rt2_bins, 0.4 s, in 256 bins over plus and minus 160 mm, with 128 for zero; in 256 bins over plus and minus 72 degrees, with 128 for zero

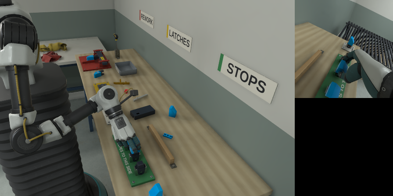R 307 -434 92, 28 -7 -96, -13 -99 4, 25, tips 16 27 124, 24 67 125, 7 67 125, -10 42 56, -22 42 51. Base. Camera 27 -1021 710, 42 74 -52, 88 -48 2

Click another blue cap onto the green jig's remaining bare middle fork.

0 128 128 119 128 128 128 227 128 128 128 128 128 128 128 128 128 128 128 128 128 128 128 128 128 128
